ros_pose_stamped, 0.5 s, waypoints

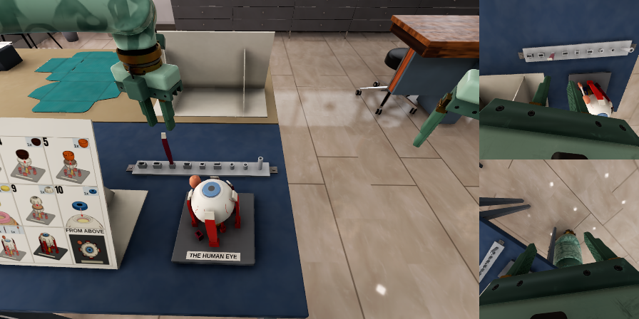R 455 -352 220, 1 -1 -100, -56 -83 0, 93. L 558 181 189, -2 1 -100, -29 -96 0, 33. Base. Camera 180 2 489, 67 2 -74, 3 -100 0
right_pose: {position: {x: 0.4547, y: -0.3523, z: 0.2200}, orientation: {x: 0.956, y: -0.295, z: 0.006, w: 0.002}}
right_gripper: {position: 0.0931}
left_pose: {position: {x: 0.5577, y: 0.1809, z: 0.1895}, orientation: {x: -0.989, y: 0.144, z: 0.010, w: 0.002}}
left_gripper: {position: 0.0334}
base: {forward: 0.0000, left: 0.0000, turn_left: 0.000}

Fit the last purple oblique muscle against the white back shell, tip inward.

right_pose: {position: {x: 0.4548, y: -0.3525, z: 0.2199}, orientation: {x: 0.956, y: -0.295, z: 0.005, w: 0.001}}
left_pose: {position: {x: 0.5774, y: 0.1960, z: 0.1669}, orientation: {x: -1.000, y: -0.005, z: 0.008, w: 0.002}}
base: {forward: -0.0001, left: 0.0000, turn_left: 0.000}
